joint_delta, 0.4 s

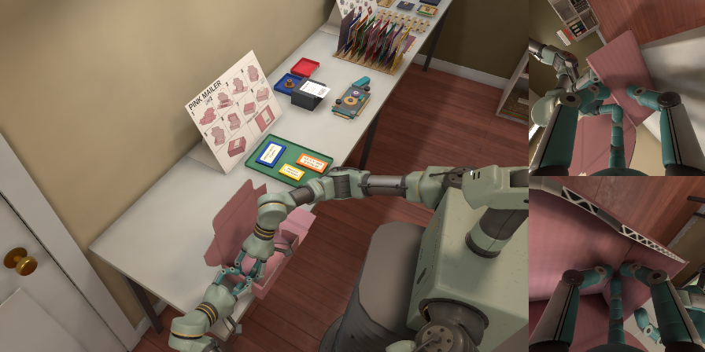R joints 58 12 -60 89 -142 93 136, 528 80 25, 10 52 -85, 15 84 53, 13, tips 0 -15 146, 13 6 146, -14 6 146. L joints 51 34 -45 69 -91 99 69, 535 115 68, -15 -91 -38, 7 37 -93, 28, tips 0 25 147, 18 -9 145, -19 -9 145. Torso joints 265. Base. Camera 270 568 1105, 26 -61 -75, -92 -39 0

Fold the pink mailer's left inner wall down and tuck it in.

R502489499490499497501508t500500500i502509502m498508502 L498499500513498494514498t500497499i502505500m499501501
